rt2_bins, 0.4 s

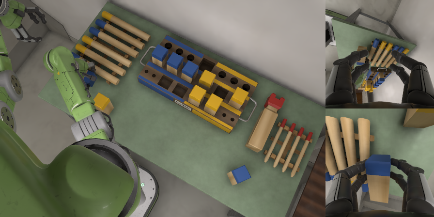R 383 230 70, 22 1 -98, -97 -9 -22, 42, tips 18 -29 146, 18 30 146, -18 30 146, -18 -29 146. L 414 425 228, 24 -28 -93, 93 33 14, 52, tips 19 34 146, 18 -34 146, -18 -34 146, -18 34 146. Base. Camera 110 -306 1199, 26 17 -95, 50 -87 -2

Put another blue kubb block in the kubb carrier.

0 163 84 159 84 65 174 198 128 128 128 128 128 128 128 128 128 128 128 128 128 128 128 128 128 128 150 128 128 128 128 128 128 128 128 128 128 128 128 128 128 128
